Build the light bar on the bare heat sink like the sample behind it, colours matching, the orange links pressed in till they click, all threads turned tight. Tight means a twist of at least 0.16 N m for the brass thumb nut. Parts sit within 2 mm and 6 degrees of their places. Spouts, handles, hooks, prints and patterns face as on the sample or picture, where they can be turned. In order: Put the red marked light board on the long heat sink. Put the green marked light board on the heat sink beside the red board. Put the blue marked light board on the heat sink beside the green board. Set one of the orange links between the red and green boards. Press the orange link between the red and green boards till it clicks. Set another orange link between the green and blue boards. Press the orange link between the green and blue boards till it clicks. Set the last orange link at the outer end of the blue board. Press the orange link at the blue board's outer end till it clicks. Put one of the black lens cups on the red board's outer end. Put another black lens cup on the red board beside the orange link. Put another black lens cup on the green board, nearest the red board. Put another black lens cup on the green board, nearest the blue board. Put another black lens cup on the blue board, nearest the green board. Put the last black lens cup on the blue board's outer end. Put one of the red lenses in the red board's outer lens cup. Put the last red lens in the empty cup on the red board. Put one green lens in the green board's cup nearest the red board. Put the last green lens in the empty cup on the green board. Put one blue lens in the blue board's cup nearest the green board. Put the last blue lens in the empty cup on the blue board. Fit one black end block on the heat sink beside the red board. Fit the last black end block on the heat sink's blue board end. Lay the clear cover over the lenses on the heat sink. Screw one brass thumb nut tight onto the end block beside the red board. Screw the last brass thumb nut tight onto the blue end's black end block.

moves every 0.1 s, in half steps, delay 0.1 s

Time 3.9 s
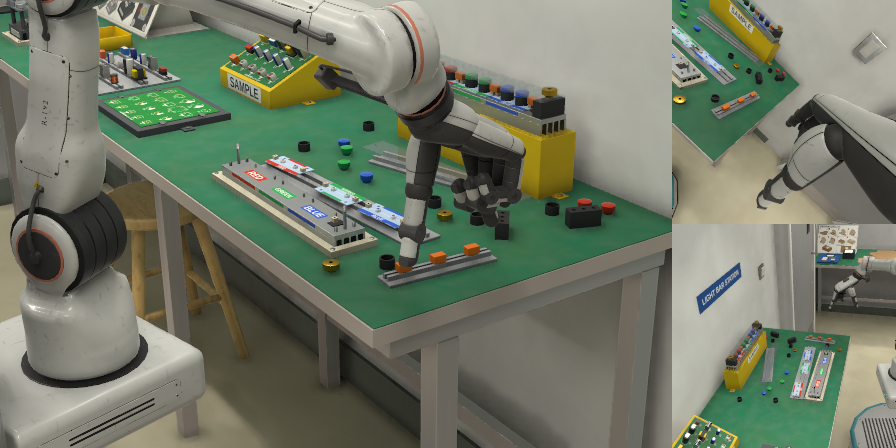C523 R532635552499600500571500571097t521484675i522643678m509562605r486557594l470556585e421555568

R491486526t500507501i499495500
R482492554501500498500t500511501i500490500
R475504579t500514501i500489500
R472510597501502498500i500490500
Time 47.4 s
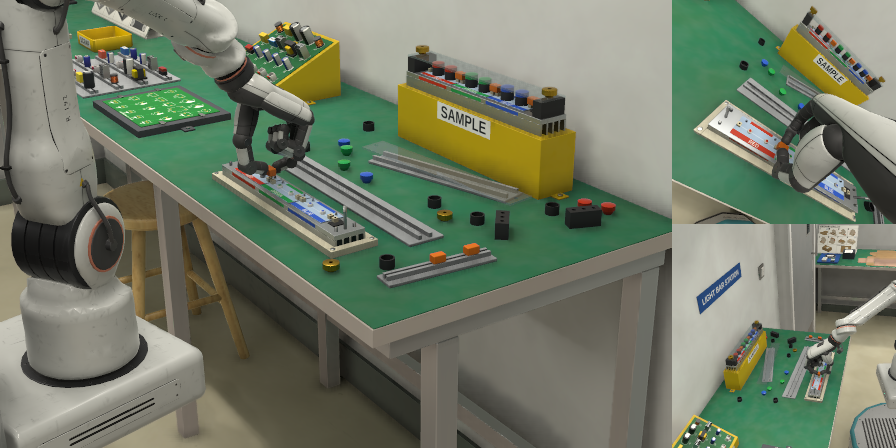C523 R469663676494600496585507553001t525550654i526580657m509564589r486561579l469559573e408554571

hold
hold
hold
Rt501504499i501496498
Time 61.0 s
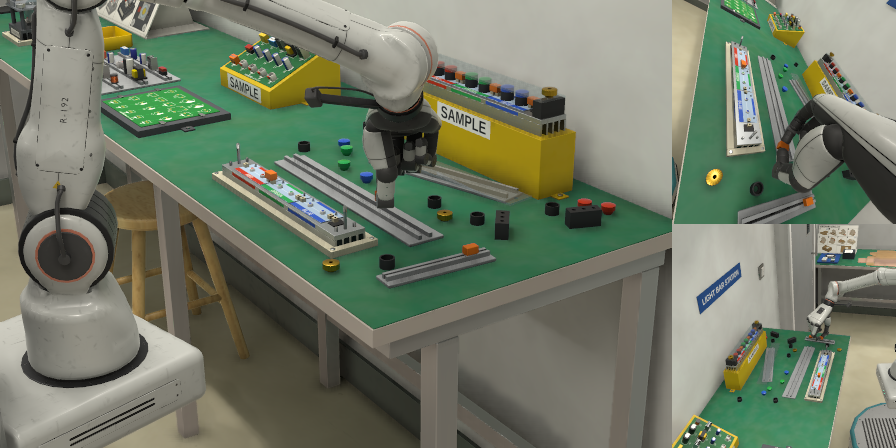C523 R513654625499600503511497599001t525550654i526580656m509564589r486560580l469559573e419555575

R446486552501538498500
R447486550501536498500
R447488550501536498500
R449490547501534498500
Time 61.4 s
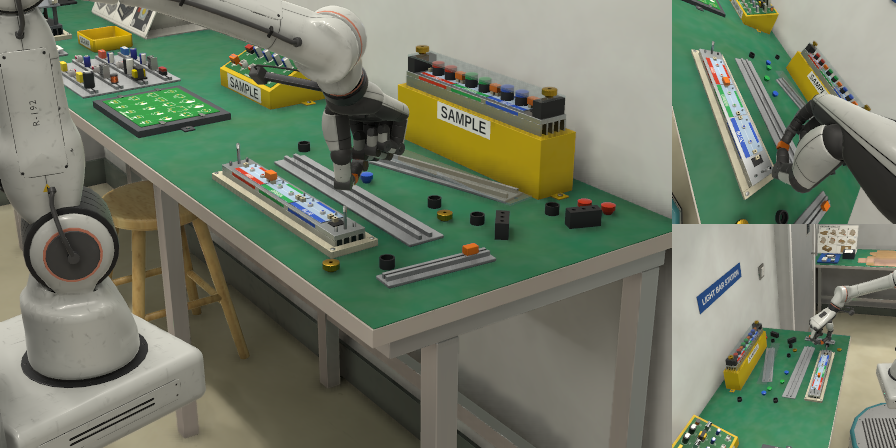C523 R501651637500600502539498592001t525550654i526580656m509564589r486560580l469559573e400555571

R456492542503530500500
R460492540503528500500
R464496538501526498500
R466502532500524500500
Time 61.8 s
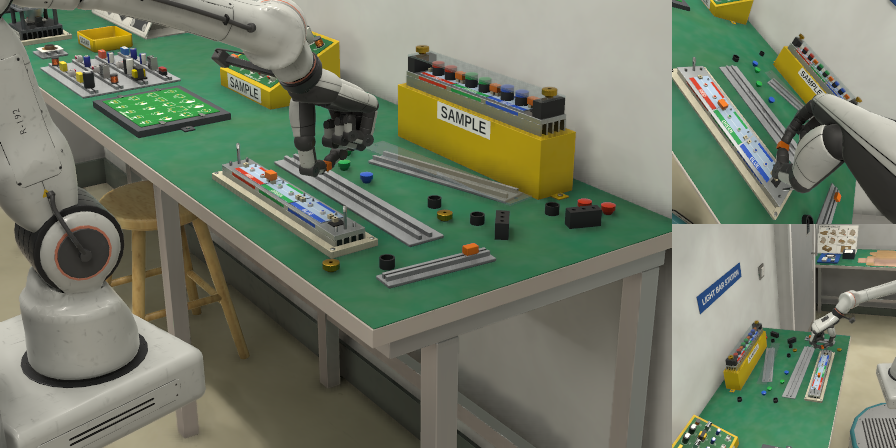C523 R492650646502600502560497580001t525550654i526580656m509564589r486560580l469559573e391557563

R469506532502524501500
R471514528503524500500
R478526523500524500500
R482538517500526500500
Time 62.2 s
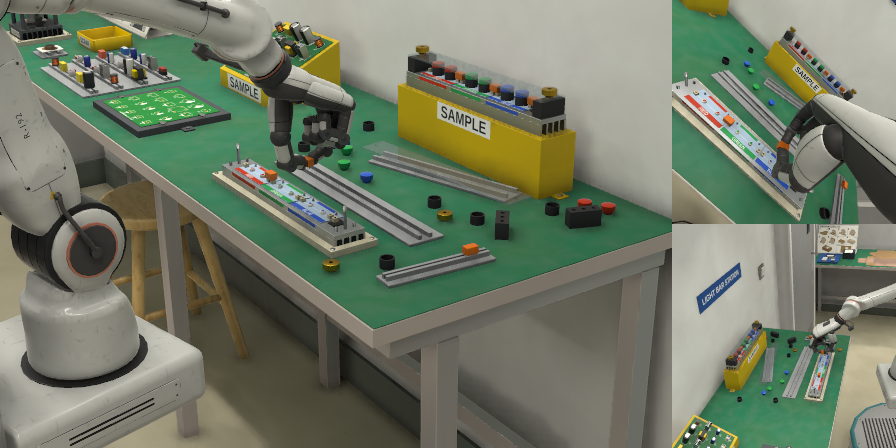C523 R485652653503600502574497568001t525550654i526580656m509564589r486560580l469559573e391558557

R489542512502524501500
R495538506503518500500
R499530502500512500500
R500514500
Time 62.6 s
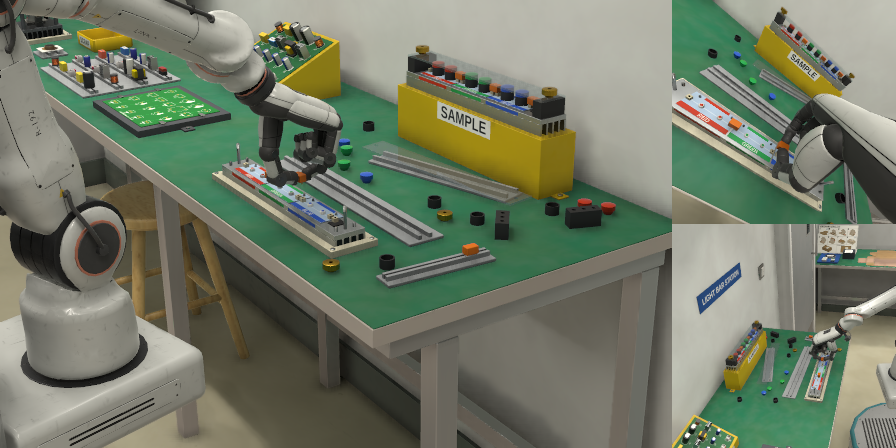C523 R482660656503600502584496554001t525550654i526580656m509564589r486560580l469559573e396557558

hold
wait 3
R501500498
R502502497
hold
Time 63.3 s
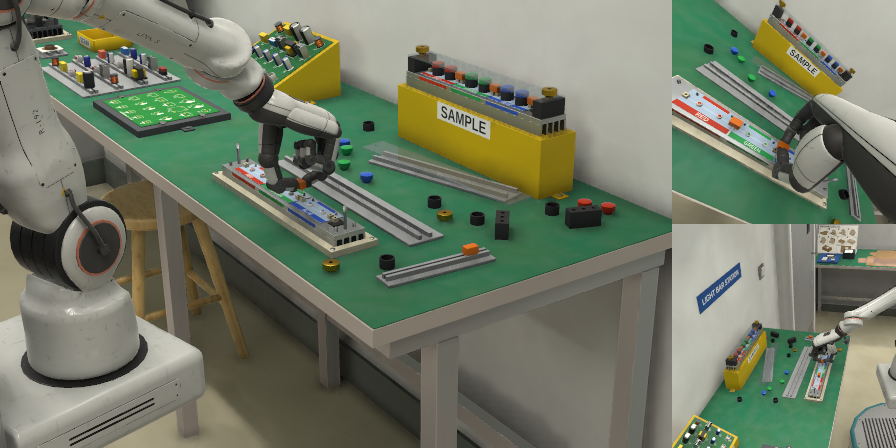C523 R483662656503600501585497552001t525550654i526580656m509564589r486560580l469559573e397556559

hold
hold
R498504496501504498500
R496510495504506498500
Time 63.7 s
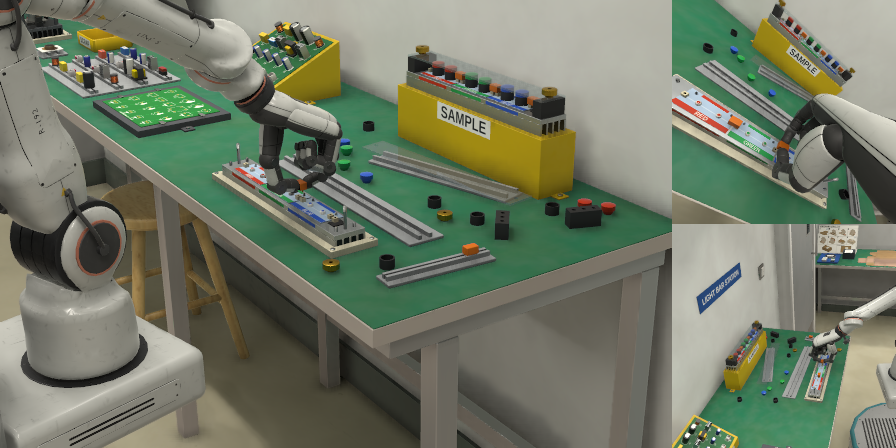C523 R483662655503600501585496552001t525550654i526580656m509564589r486560580l469559573e397556559

R498514496504504498500
R501512498
hold
hold
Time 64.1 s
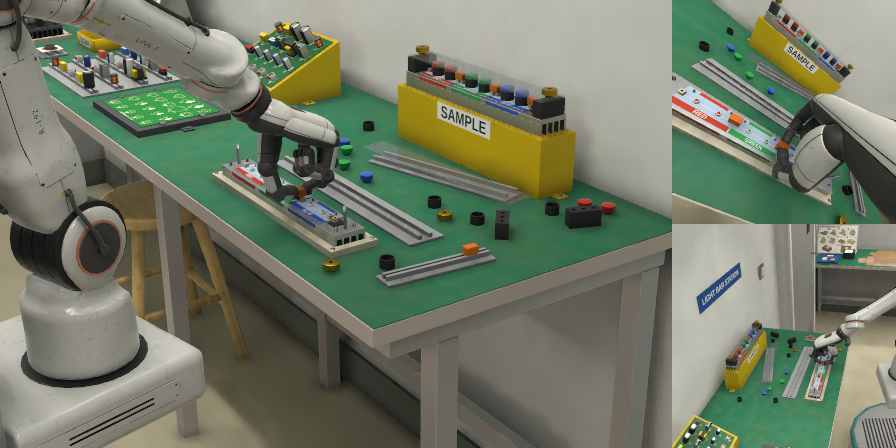C523 R482665655504600503587495549001t525550654i526580656m509564589r486560580l469559573e397556558

hold
Rt500503499i500497499
Rt500500499i500499500
Rt500499500i500501500
Rt500498500i500502500
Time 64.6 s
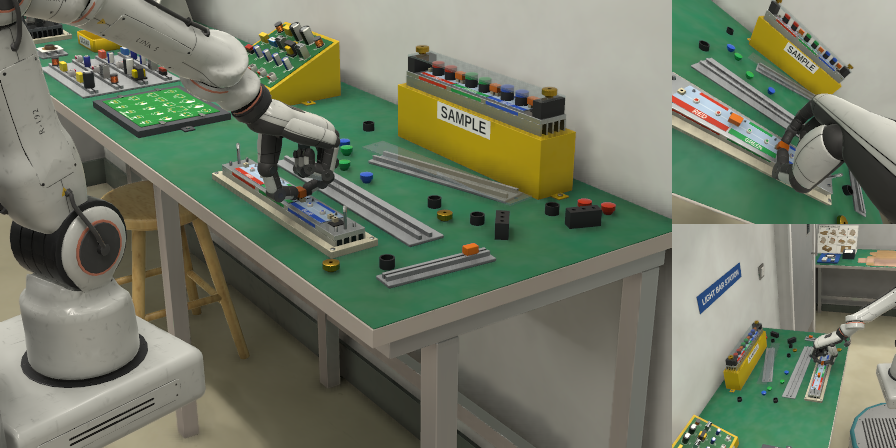C523 R482665655505600503587495550002t525549654i526581657m509564589r486560580l469559573e397556558

Rt500498500i500503499
Rt500497500i500503500
Rt500497500i499504500m500500501r500500501l500500501
Rt500498500i499504500m500499507r500496504l500500504
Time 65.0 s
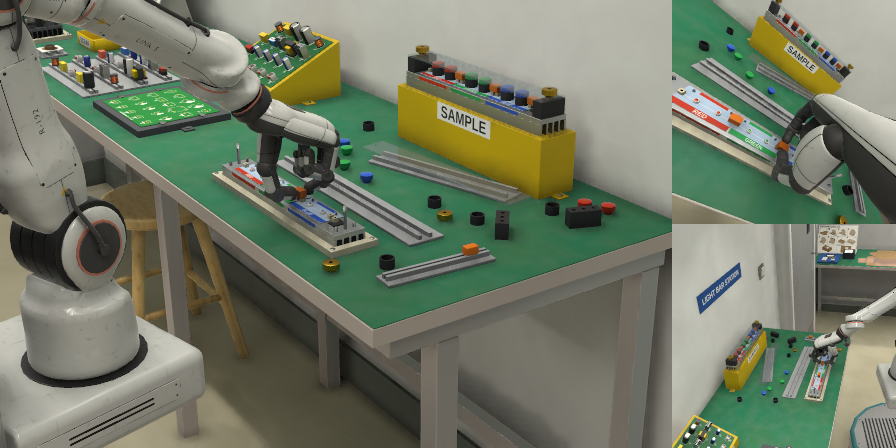C523 R482665655505600503587495550006t524547654i526584656m509564589r486560580l469559573e397556558

Rm500499508r500497509l500499505
Rm499500508r500499506l501498505
R501494498m499500508r500500504l502496506
R501486498500500503500m500499507r500500503l501497505
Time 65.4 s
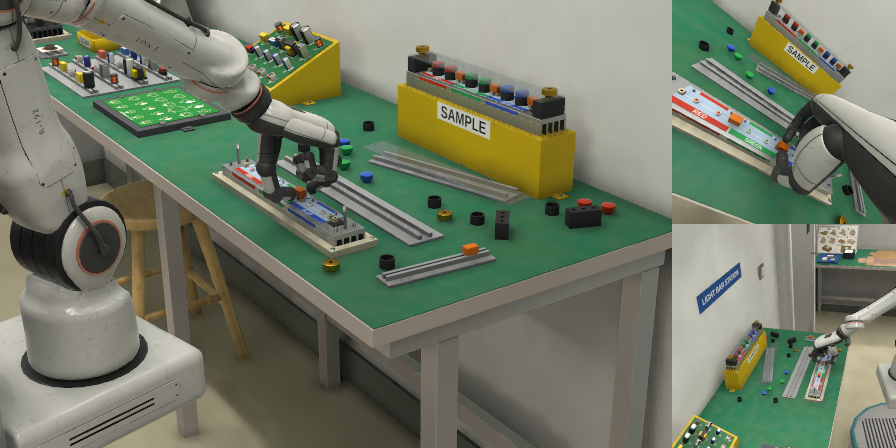C523 R482665655505600503587495550009t524545654i525588656m509563598r486558587l469558578e397556558

R500480500504500508500m500498506l501498504
R498480503508500513500m500500503r500500503l500500503
R498484506506500512500m500500502r500500503
R499492504504500508500r500500503
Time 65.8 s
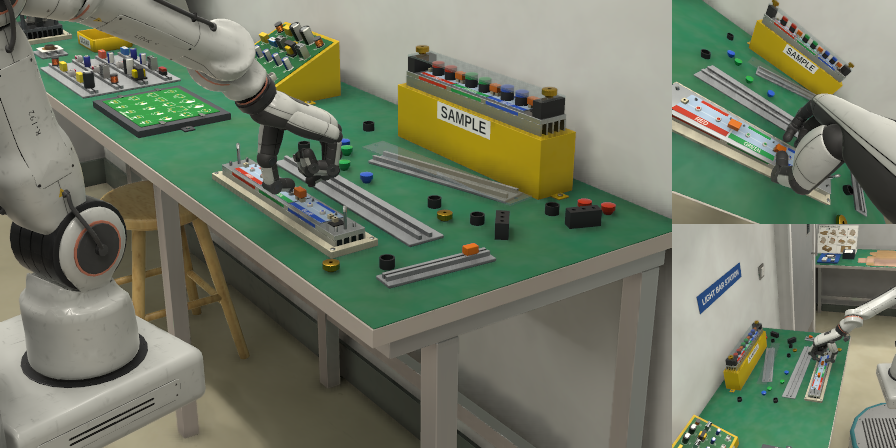C523 R482661655498600507587499549008t524545654i525588656m509562604r486557591l470555583e396557558

hold
R501500498500500500500
Rt500505500i500496500
hold
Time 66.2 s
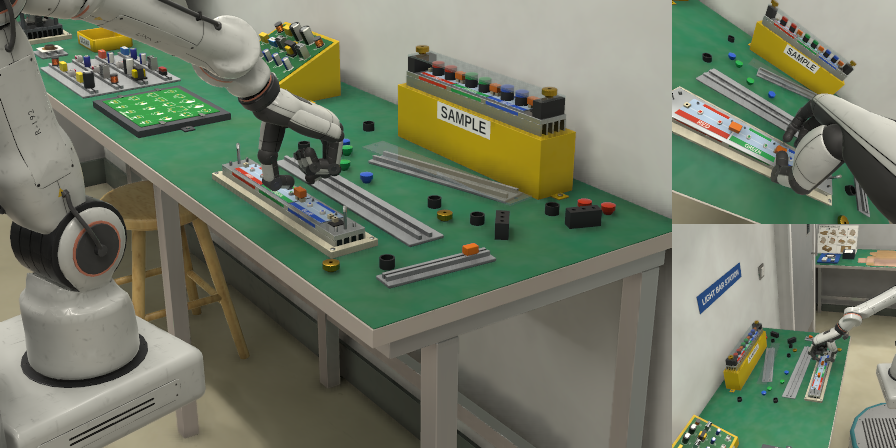C523 R482661656496600507587500549008t524545654i525588656m509561605r486557593l470555584e396557559

Ri501495500
Rt500503500i501495500
Ri501495500
Rt500502500i500495500
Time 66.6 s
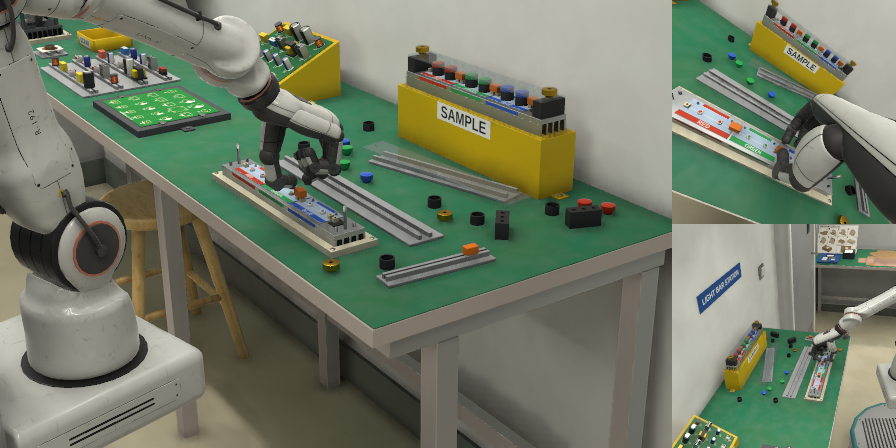C523 R482661656496600507587500549000t524551654i526582657m509562605r486557593l470555584e396557559

Rt500503500i500495500
Rt500504500i500495500
Rt500504500i501495500
Rt500504500
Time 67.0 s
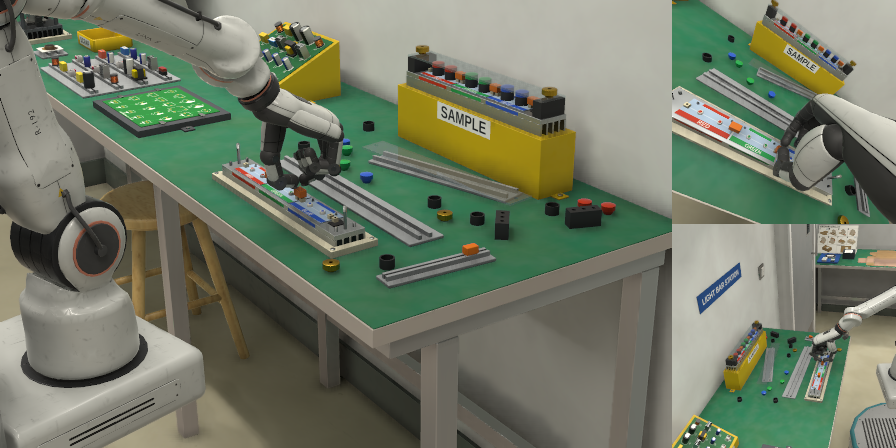C523 R482661656496600507587500549000t524554655i526576657m509561605r486557593l470555584e396557559

Rt500504500i500498500
R500500500t500504500
Rt500502499i500497499m500500498r500500499l500500499
Rm500500496r500501496l501501497
Ri501496498m500500495r500500496l501501496
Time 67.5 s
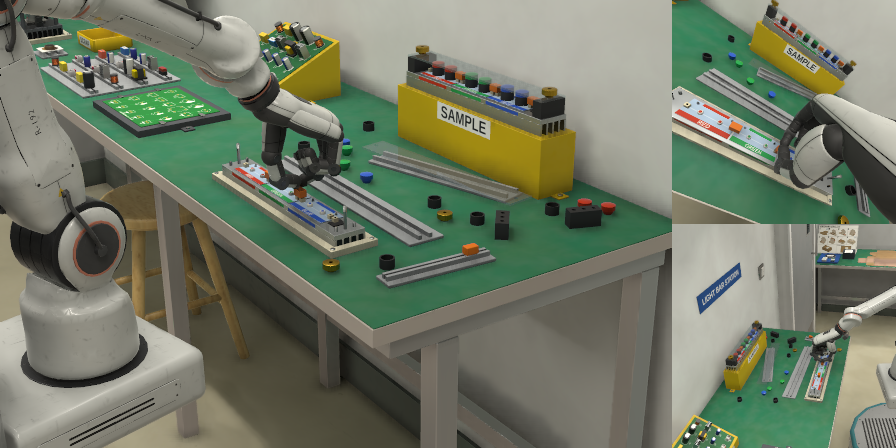C523 R482661656496600507587500549000t524557655i526575658m509562605r486557593l470555584e396557559

Rm500500496r500500496l501501496
Rm500500496r499501497l500501497
Rr499501497
hold
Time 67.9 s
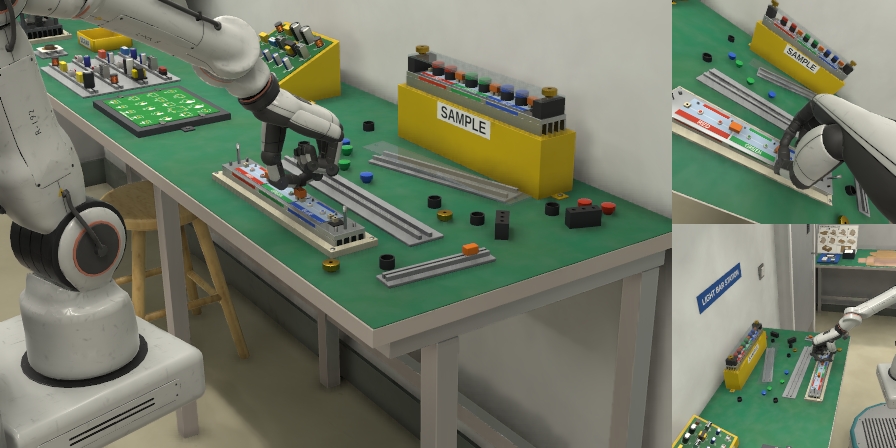C523 R482661656496600507587500549000t524556655i527574657m509562599r486558588l470557579e396557559

R500504500i500498499
R500510500
R500514500l501500499
R500516497t501505498i501496498l501500500
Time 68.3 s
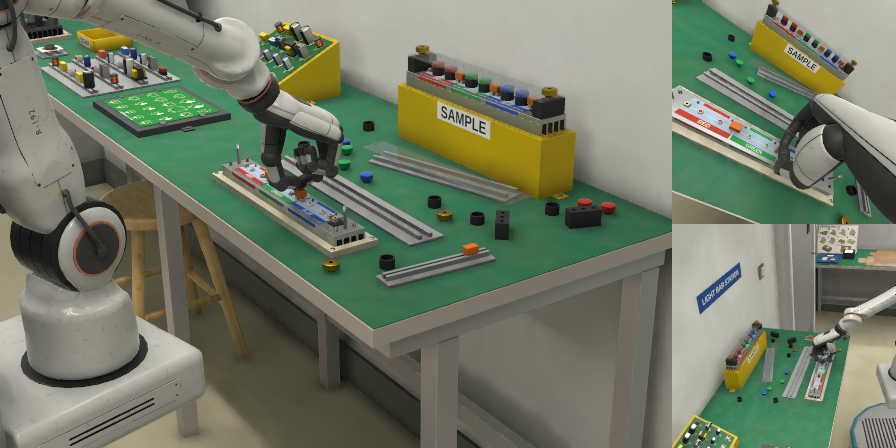C523 R482662656496600507587500550000t524556655i527574657m509562597r486558586l470557579e396556559

R500520497t502511495i502489494m500501499l500500499
R500526497t502517491i503484490m500501497r500501497l500500498
R498532496m500500496r500501496l500501497
R498536496i503485492m500500496r500501496l501501497
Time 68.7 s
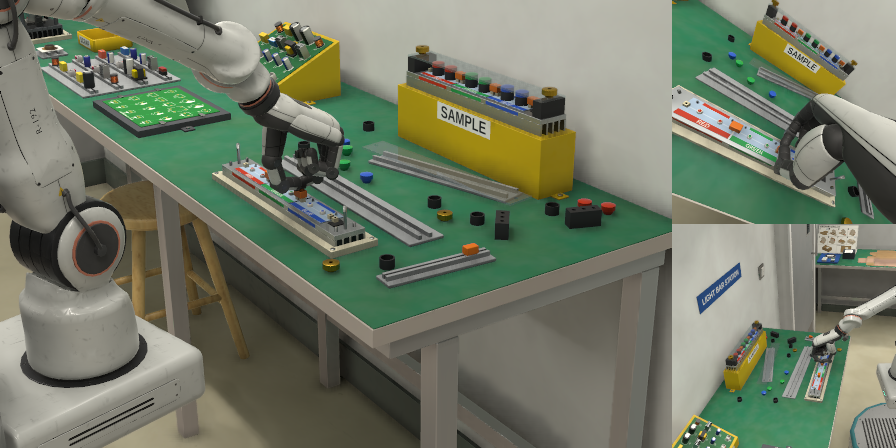C523 R482663656497600508587499550000t524557653i527572655m510563596r486558586l469557577e397556560

R498538496m500500496r500501497l501501497
R498538496m500501497r500501497l500501497
R498532496t503517494m500501497r500502498
R498524496
